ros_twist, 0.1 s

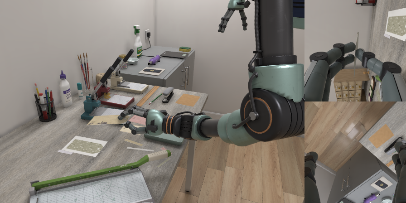R 657 -237 402, 0 0 -100, 0 100 0, 126, tips 0 -75 146, 12 74 147, -12 74 147. L 372 433 180, 70 71 -8, -8 -2 -100, 0, tips 0 8 145, 12 -8 146, -12 -8 146. Camera -319 629 587, 83 -36 -43, -40 -92 0

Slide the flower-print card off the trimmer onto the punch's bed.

right_twist: {linear: {x: 0.000, y: 0.000, z: 0.000}, angular: {x: 0.00, y: 0.00, z: 0.00}}
right_gripper: {position: 0.126}
right_thumb: {thumb_x: 0.000, thumb_y: 0.000, thumb_z: 0.000}
right_index: {index_x: 0.000, index_y: 0.000, index_z: 0.000}
right_middle: {middle_x: 0.000, middle_y: 0.000, middle_z: 0.000}
left_twist: {linear: {x: 0.209, y: -0.059, z: 0.032}, angular: {x: -0.21, y: 0.21, z: 0.04}}
left_gripper: {position: 0.000}
left_thumb: {thumb_x: 0.000, thumb_y: 0.000, thumb_z: 0.000}
left_index: {index_x: 0.000, index_y: 0.000, index_z: 0.000}
left_middle: {middle_x: 0.000, middle_y: 0.000, middle_z: 0.000}
